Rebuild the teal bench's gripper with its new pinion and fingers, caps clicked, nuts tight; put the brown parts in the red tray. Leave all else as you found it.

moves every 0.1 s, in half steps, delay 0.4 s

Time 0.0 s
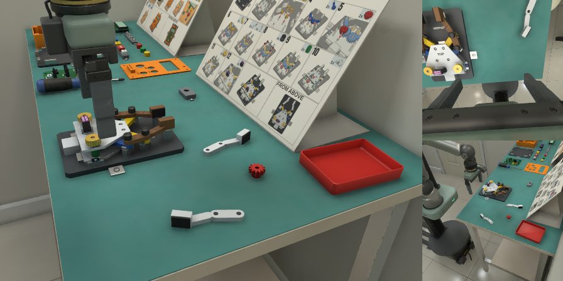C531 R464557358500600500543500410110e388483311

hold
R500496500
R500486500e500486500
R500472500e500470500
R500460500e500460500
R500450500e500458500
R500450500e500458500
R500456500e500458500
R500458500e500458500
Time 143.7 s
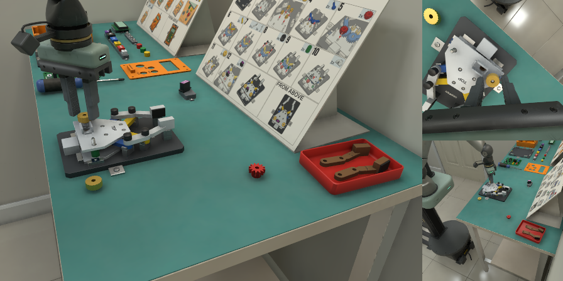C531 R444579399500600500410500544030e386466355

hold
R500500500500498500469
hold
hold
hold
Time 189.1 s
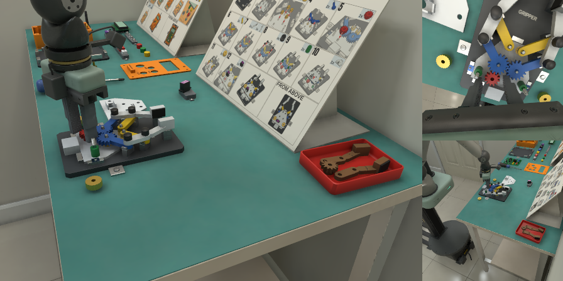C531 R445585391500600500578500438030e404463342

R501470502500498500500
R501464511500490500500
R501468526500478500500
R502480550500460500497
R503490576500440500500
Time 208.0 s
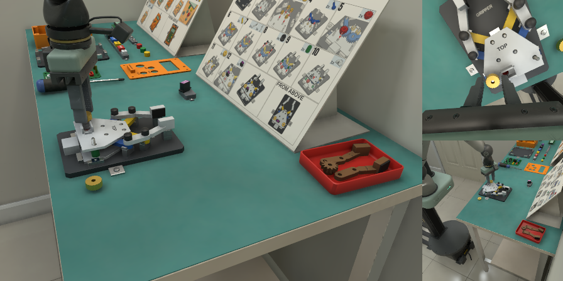C531 R444579399500600500514500401031e398463346

R500500500500392500500
R500500500500392500500
R500500500500392500500
R500500500500392500500e516502488
R500500500500392500500
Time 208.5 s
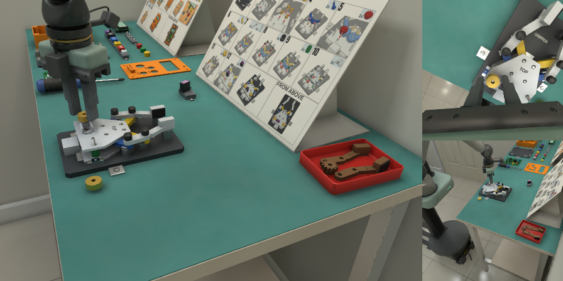C531 R444579399500600500592500462031e404463341

R500500500500390500500
R500500500500392500500
R500498500500392500500
R500500500500392500500
R500500500500392500500
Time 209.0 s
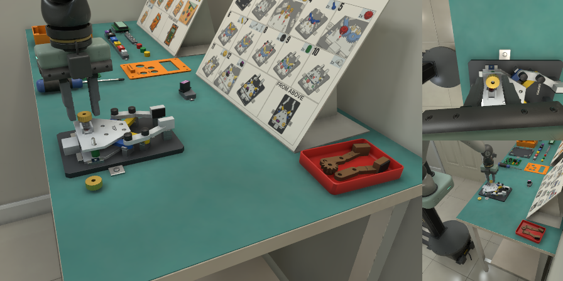C531 R444579399500600500580500560031e410463338

R500500500500392500500
R500500500500392500500
R500500500500392500500
R500500500500392500500
R500500500501398502500
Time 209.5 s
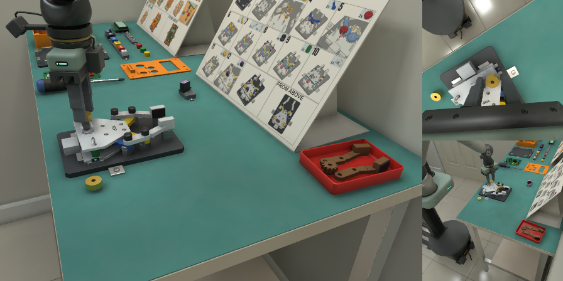C531 R444579399500600500489500599031e417465333

R500500500501438502500
R500500500500478500500
hold
hold
R502500499500502500469
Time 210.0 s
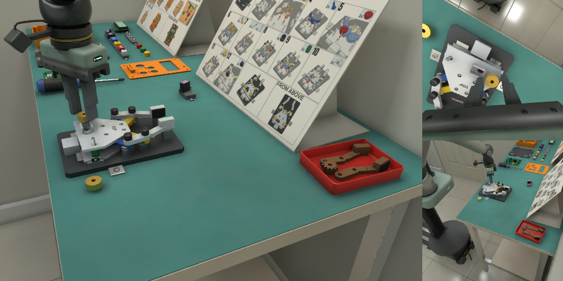C531 R444579399500600500412500548031e425468328

hold
R500500500
hold
R500500500500508500500
R500500500500546500500
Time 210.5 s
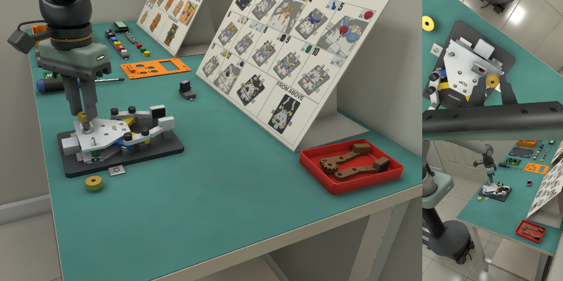C531 R444579399500600499410500544023e426469327

R498500501500586500500
R498500501500604500500
R498500501500608500500
R498500501500608500500
R498500501500608500500
R498500501500608500500
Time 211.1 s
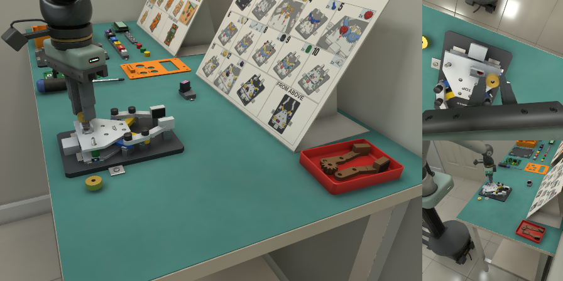C531 R444579399500600500430500572023e423467329

R498500501500610500500
R498500501500610500500
R498500501500608500500
R498500501500608500500
R498500501500608500500
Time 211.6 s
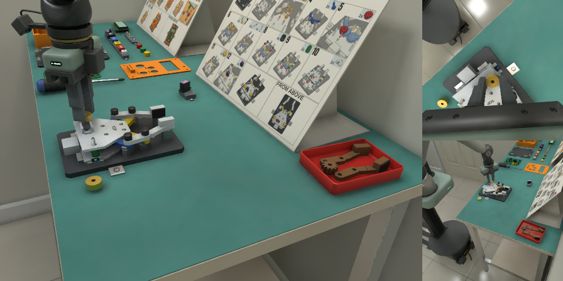C531 R444579399500600500526500597023e416464334

R498500501500608500500
R498500501500608500500
R498500501500608500500e472500520
R500500500500608500500
R500500500500608500500
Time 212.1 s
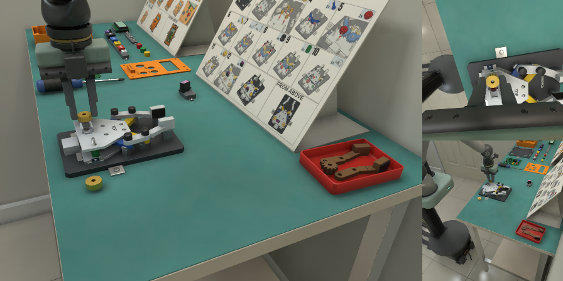C531 R444579399500600500596500526023e409463338

R500500500500608500500
R500500500500608500500
R500500500500610500500
R500500500500610500500
R500500500500608500500
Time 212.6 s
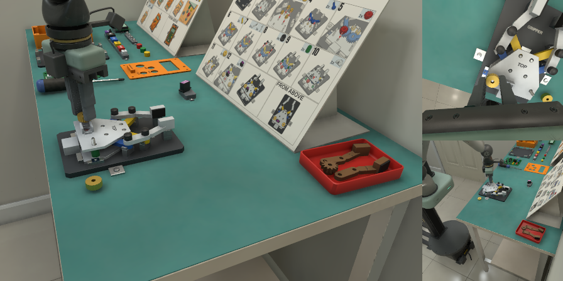C531 R444579399500600500572500431023e402463343

R500500500500608500500
R500500500500608500500
R500500500500608500500
R500500500500608500500
R500500500500610500500
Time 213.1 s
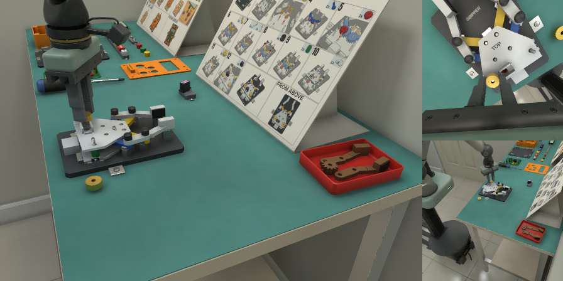C531 R444579399500600500477500403023e396463347

R500500500500608500500
R500500500500608500500e468510526
R500500500500608500500
R500500500500608500500
R500500500500602500500
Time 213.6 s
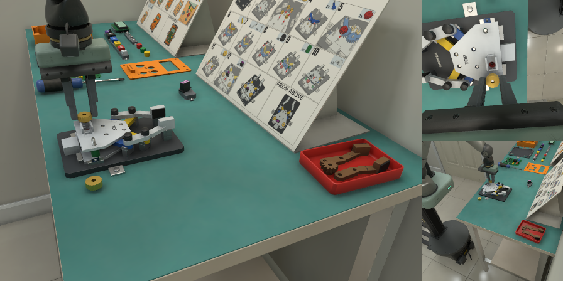C531 R444579399500600500404500470023e390465352

R500500500500564500500
hold
hold
hold
R500500500500500500510
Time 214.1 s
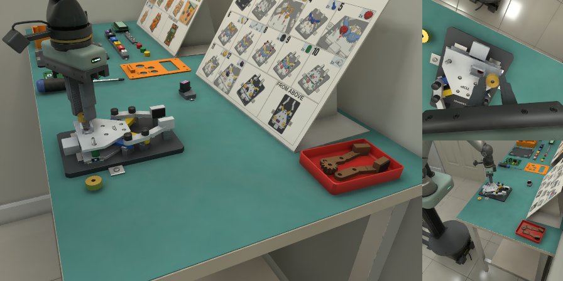C531 R444579399500600500424500565023e382468359

R500500500500500500508
hold
hold
R500500500500476500500
R500500500500432500500
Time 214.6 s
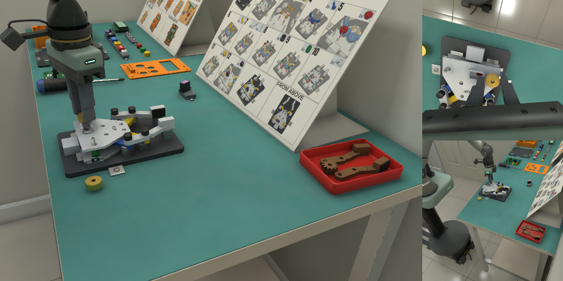C531 R444579399500600500431500572033e381468360

R500500500500400500500
R500500500500392500500
R500500500500392500500
R500498500500392500500
R500498500500392500500
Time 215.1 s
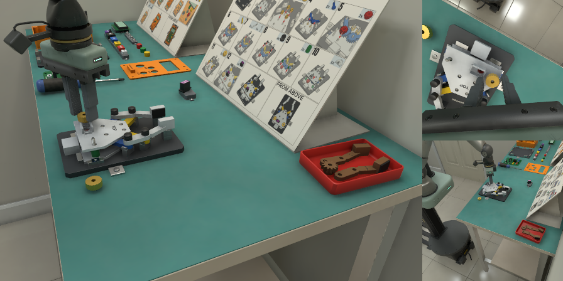C531 R444579399500600500411500545031e383467358

R500500500500392500500
R500500500500392500500
R500500500500392500500
R500500500500392500500
R500500500500392500500
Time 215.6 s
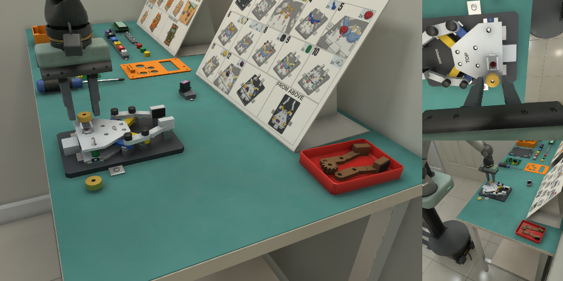C531 R444579399500600500416500446031e391464352

R500500500500392500500
R500500500498392501500
R500500500498390501500
R500500500500390500500
R500500500500392500500
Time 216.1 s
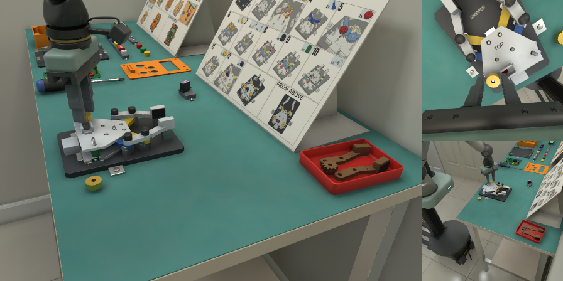C531 R444579399501600500493500400031e397463347

R500500500500392500500
R500500500500392500500
R499500498500392500500
R500500500500392500500
R500500500500392500500
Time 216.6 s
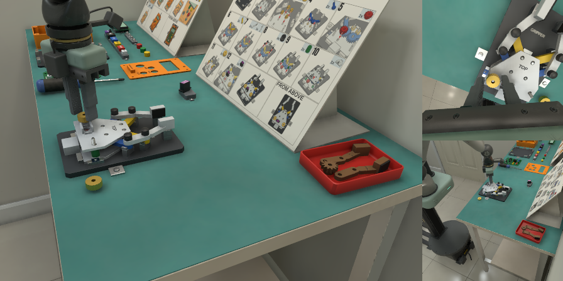C531 R444579399500600500588500452031e403463342

R500500500500392500500
R500500500500392500500e518504487
R502500499500392500500
R500500500500392500500
R500500500500392500500
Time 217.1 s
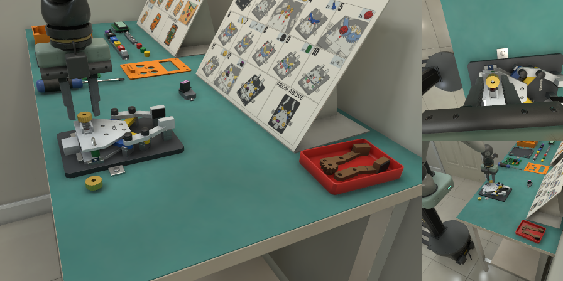C531 R444579399500600500586500551031e410463337

R500500500500392500500
R500500500500390500500
R500500500500392500500
R500500500500392500500
R500500500500392500500
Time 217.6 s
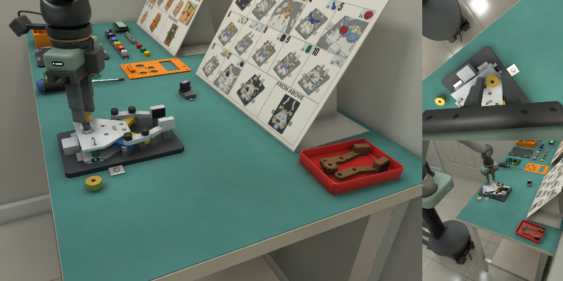C531 R444579399500600500500500600031e416465333

R500500500500416500500
R500500500501460502500
hold
hold
hold
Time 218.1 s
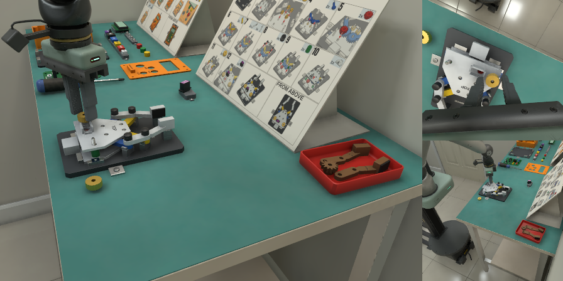C531 R444579399500600500415500553031e424468328

R500500500500500500469
hold
hold
hold
R500500500500526500500
R500500500500570500500
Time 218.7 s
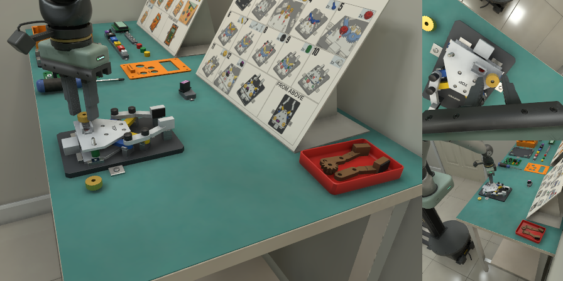C531 R444579399500600500410500544031e426469327

R500500500500598500500
R500500500500608500500
R500500500500608500500
R500500500500608500500
R500500500500608500500
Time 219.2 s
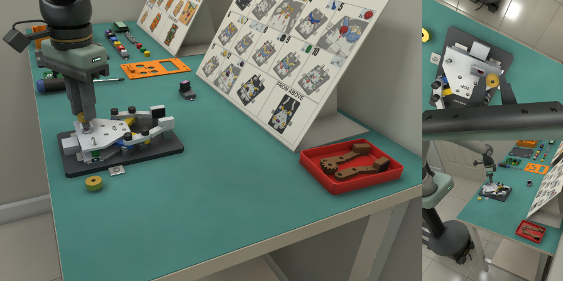C531 R444579399500600500424500565023e424468328

R500500500500608500500
R500500500500608500500
R500500500498608501500
R500500500498610501500
R498500501500610500500
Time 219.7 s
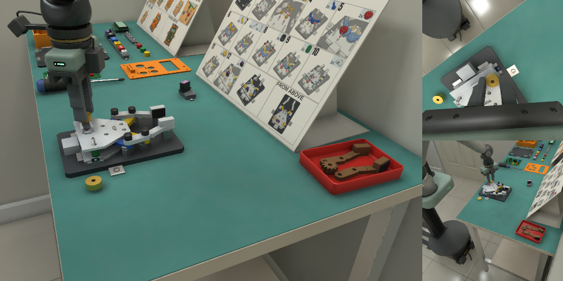C531 R444579399500600500506500600023e416465333

R498500501500608500500
R498500501500608500500
R500500500500608500500
R500500500500608500500e473498522
R498500501500608500500
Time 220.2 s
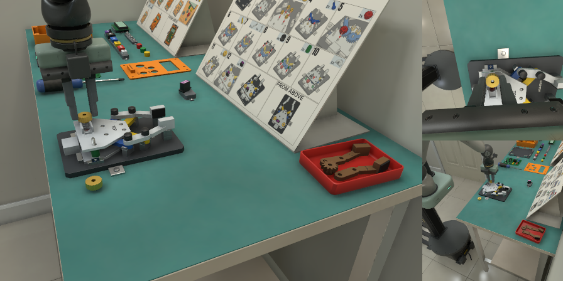C531 R444579399500600500593500536023e409463338

R498500501500608500500
R500500500500608500500
R500500500500608500500
R500500500500608500500
R500500500500608500500
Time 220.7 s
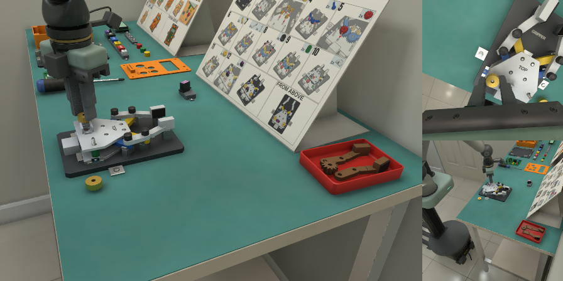C531 R444579399500600500585500447023e402463343

R500500500500608500500
R500500500500608500500
R500500500500610500500
R500500500500610500500
R500500500500608500500
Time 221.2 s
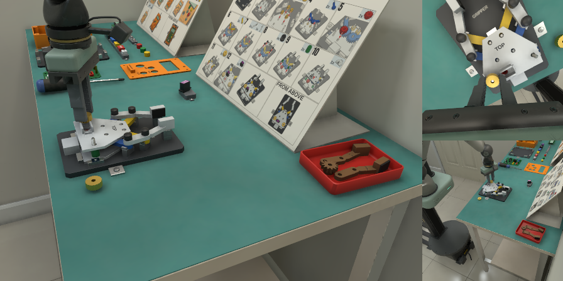C531 R444579399500600500487500401023e397463347

R500500500500608500500
R500500500500608500500
R498500501500608500500
R498500501500608500500
R500500500500608500500
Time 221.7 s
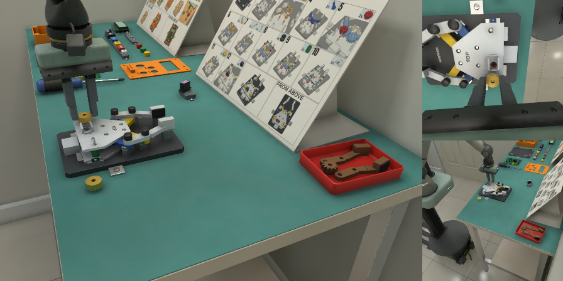C531 R444579399500600500412500452023e390464352

R500500500500584500500
R500500500500540500500
hold
hold
R500500500500500500510
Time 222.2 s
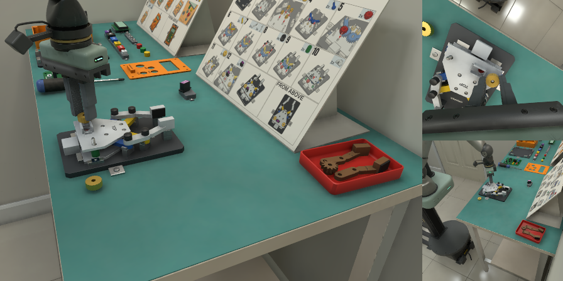C531 R444579399500600500419500559023e383467358

R500500500500500500508
hold
hold
R500500500500492500500
R500500500500454500500
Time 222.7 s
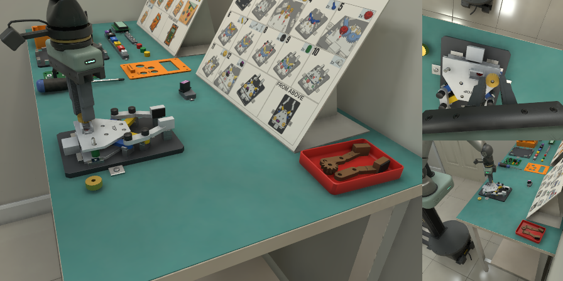C531 R444579399500600500431500572023e382468359

R500500500500412500500
R500500500500394500500
R500500500500392500500
R500498500500392500500
R500498500500392500500
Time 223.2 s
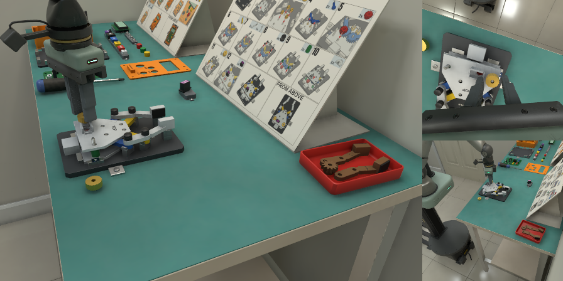C531 R444579399500600500421500561031e383467358

R500500500500392500500
R500500500500392500500
R500500500500392500500
R500500500500392500500e518498487
R500500500500392500500
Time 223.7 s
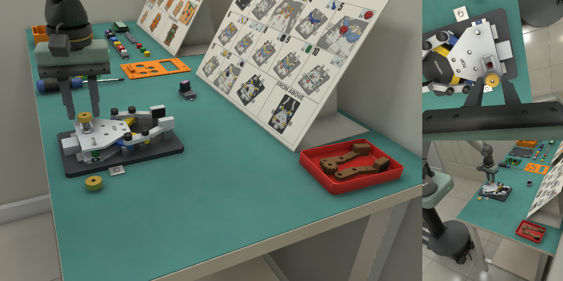C531 R444579399500600500407500464031e390464352

R500500500500392500500
R502500499500390500500
R500500500498392501500
R498500501498392501500
R500500500500392500500
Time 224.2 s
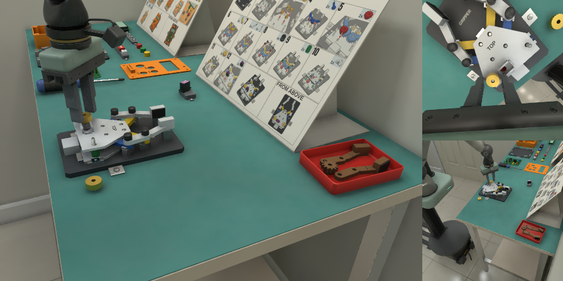C531 R444579399501600500483500402031e396463347

R500500500500392500500
R500500500500392500500
R500500500500392500500
R499500498500392500500
R500500500500392500500
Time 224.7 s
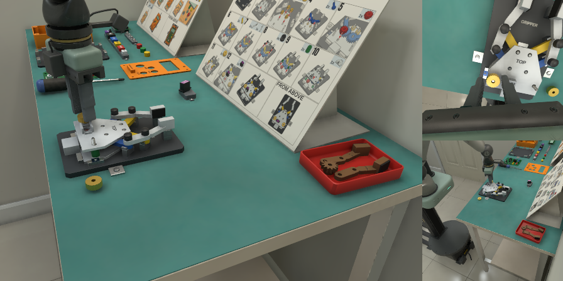C531 R444579399500600500576500435031e403463343

R500500500500390500500
R500500500500390500500
R500500500500392500500
R500500500500392500500
R500500500500392500500
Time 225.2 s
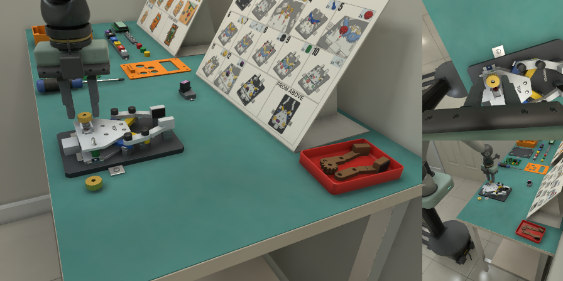C531 R444579399500600500595500532031e409463338

R500500500500392500500
R500500500500392500500e522508485
R500500500500392500500
R500500500500392500500
R502500499500392500500
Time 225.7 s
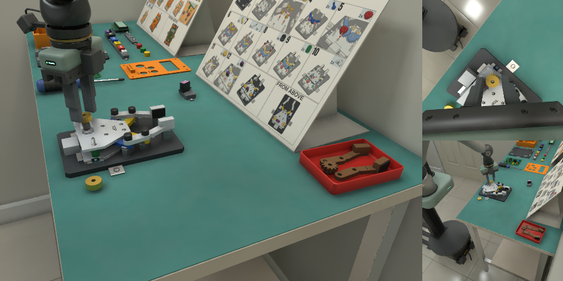C531 R444579399500600500520500598031e416465333

R500500500500400500500
R500500500500438500500
R500500500
hold
hold
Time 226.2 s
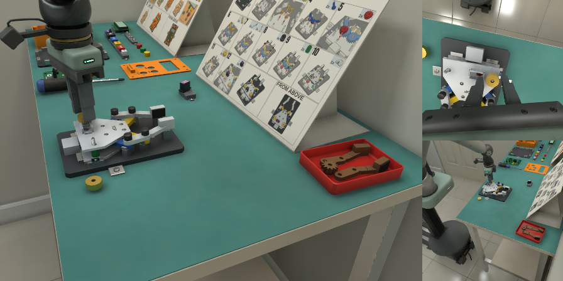C531 R444579399500600500426500567031e423467329

R500500500500500500469
hold
hold
hold
R500500500501508502500
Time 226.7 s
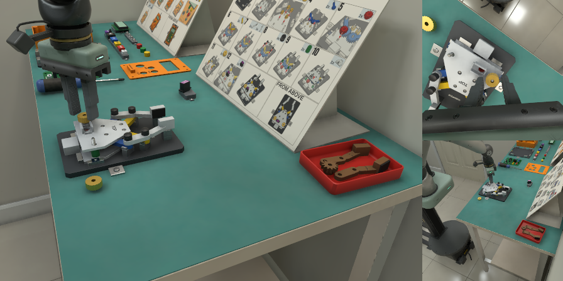C531 R444579399500600500410500545031e425468327

R500500500501546502500
R500500500500586500500
R498500501500604500500
R500500500500608500500
R500500500498610501500
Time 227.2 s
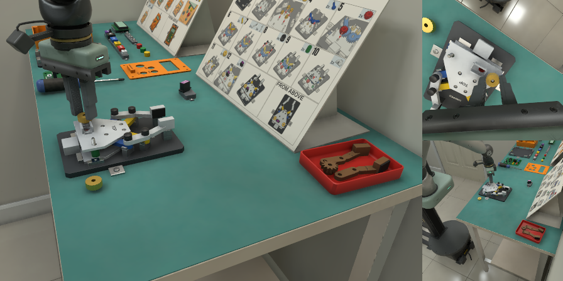C531 R444579399500600500414500551023e425468327

R500500500498610501500
R498500501500608500500
R498500501499608498500
R498500501500608500500
R500500500500608500500
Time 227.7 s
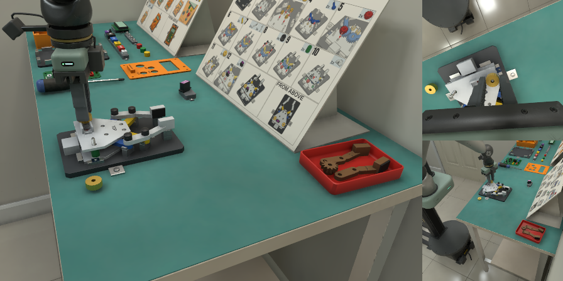C531 R444579399499600500496500600023e418465332

R500500500500608500500
R498500501500608500500
R498500501500608500500
R498500501500608500500
R498500501500608500500
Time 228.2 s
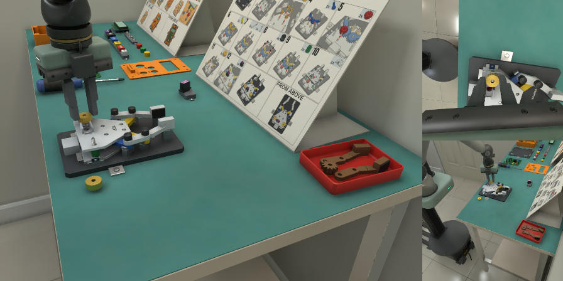C531 R444579399500600500584500555023e411464336

R498500501500610500500
R498500501500610500500e474500521
R498500501500608500500
R498500501500608500500
R498500501500608500500
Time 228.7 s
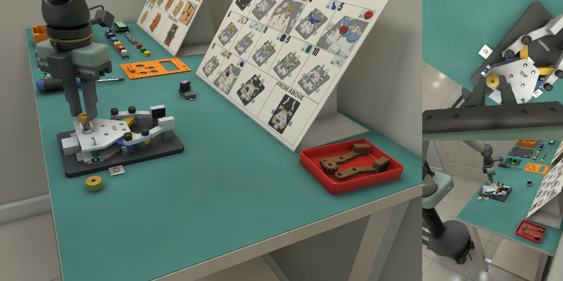C531 R444579399500600500594500466023e405463341

R498500501500608500500
R498500501500608500500
R500500500500608500500
R500500500500608500500
R500500500500608500500
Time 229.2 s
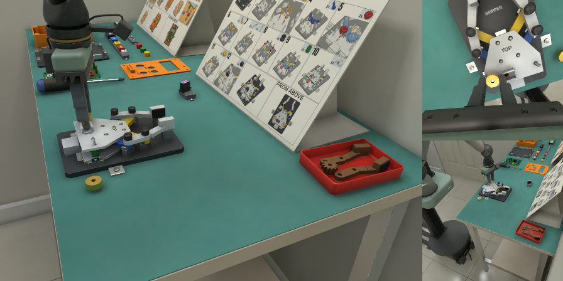C531 R444579399501600500518500402023e398463346

R500500500500608500500
R500500500500610500500
R500500500500610500500e469510523
R500500500500608500500
R499500503499608498500
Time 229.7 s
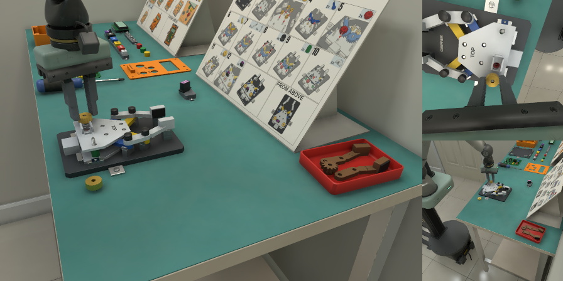C531 R444579399500600500418500442023e393464350

R500500500499610498500
R500500500500604500500
R499500498500564500500
R500500500500524500500
hold
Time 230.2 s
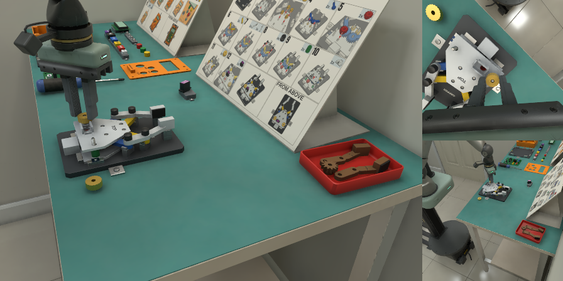C531 R444579399500600500405500530023e385467356

hold
R501502502500498500510
R501502502500498500508
hold
hold
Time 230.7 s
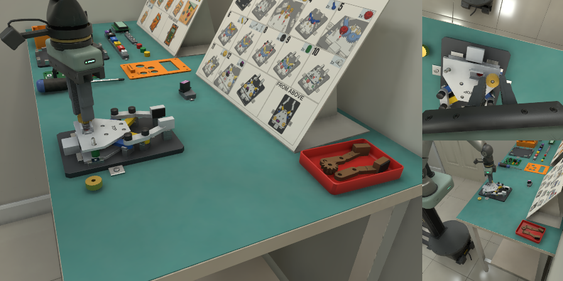C531 R444579399499600500431500573023e382468360

R500500500502494499500
R500500500502458499500
R502500499500420500500
R500498500500406500500
R500498500500402500500
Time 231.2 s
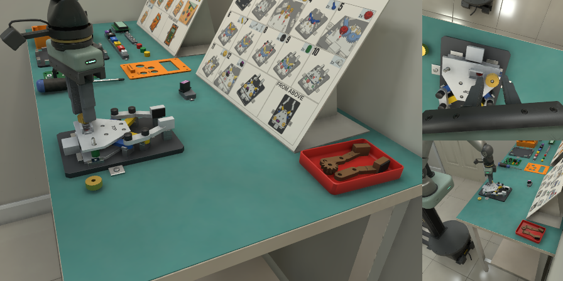C531 R444579399499600500431500572031e382468360

R500500500500402500500
R500500500500402500500
R500500500500402500500
R500500500500410500500
R500504500500444500500
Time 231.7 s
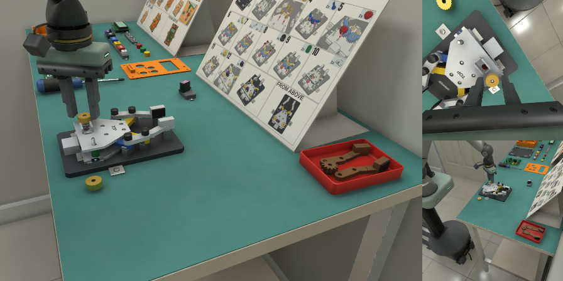C531 R444579399500600500400500503031e387466355

R500506500
R500508500500498500500
R500508500
R500506500
hold
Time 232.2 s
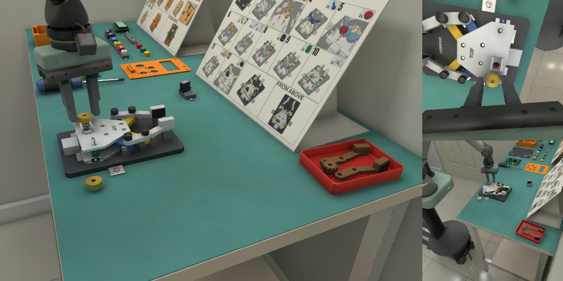C531 R444580399500600500423500436031e392464351

hold
R500500500500500500469
hold
hold
R500500500
